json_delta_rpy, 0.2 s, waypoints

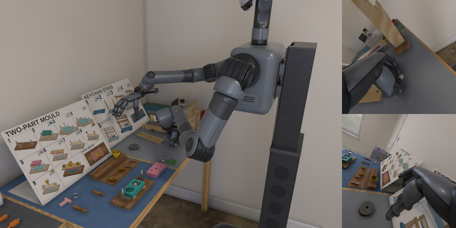R 648 82 157, -2 41 -91, 37 85 37, 96, tips 17 -13 122, 29 106 123, 6 107 125, -18 107 121. L 430 -24 0, -1 0 -100, -14 99 0, 3, tips 17 -31 107, 25 -58 109, 6 -44 68, -13 -41 61. Camera -160 1156 682, 43 -83 -36, -89 -46 1

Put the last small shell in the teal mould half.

{"right": {"position": {"x": 0.0, "y": 0.5, "z": 0.2}, "rotation": {"roll": -0.3, "pitch": -0.4, "yaw": -0.1}, "thumb": {"thumb_x": -0.1, "thumb_y": 0.1, "thumb_z": 0.0}, "index": {"index_x": 0.0, "index_y": -0.1, "index_z": 0.0}, "middle": {"middle_x": 0.0, "middle_y": -0.1, "middle_z": 0.0}, "ring": {"ring_x": 0.0, "ring_y": -0.1, "ring_z": 0.0}}, "left": {"position": {"x": 0.3, "y": 0.2, "z": 18.1}, "rotation": {"roll": 0.1, "pitch": -0.5, "yaw": 0.0}, "grip": 0.00, "thumb": {"thumb_x": 1.3, "thumb_y": -3.9, "thumb_z": -1.1}, "index": {"index_x": 0.1, "index_y": 3.6, "index_z": -1.7}, "middle": {"middle_x": 0.0, "middle_y": 0.0, "middle_z": -3.0}, "ring": {"ring_x": 0.0, "ring_y": 0.0, "ring_z": -1.5}}}
